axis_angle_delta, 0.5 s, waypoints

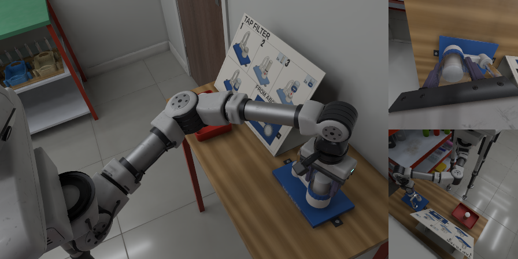R 793 -166 115, 0 0 -100, -29 96 0, 57. Camera 394 -480 840, 21 66 -72, 89 -44 -14

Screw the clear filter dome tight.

position: 0.0 0.0 0.0; gripper: 8.1
